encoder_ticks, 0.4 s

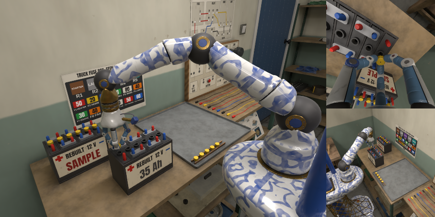R joints -18 55 41 68 -34 70 -33, 509 364 206, -2 0 -100, 0 100 0, 17, tips 0 -16 145, 14 8 145, -14 8 146. Torso joints 592. Base. Camera -104 615 666, 71 -55 -45, -63 -77 -4
1847,2671,2511,2817,1666,2848,1677,17,0,-16,145,14,8,145,-14,8,146,592,0,0,2048

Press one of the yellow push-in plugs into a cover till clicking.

1845,2694,2502,2818,1663,2834,1676,3,0,-4,139,-2,-1,136,1,-2,137,592,0,0,2048
